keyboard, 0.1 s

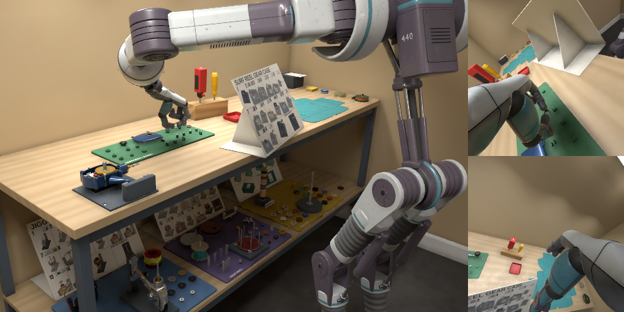R 165 17 1769, 0 100 0, -44 0 90, 119, tips 21 -14 152, 30 130 154, 6 130 155. L -207 525 1596, 1 100 2, -76 2 -65, 2, tips 25 -42 133, 27 -73 136, 8 -56 79. Base. Camera 584, 1 37 93, 100 -3 0

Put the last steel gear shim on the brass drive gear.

L> a9 r3 s23 x2 index 0 1 0
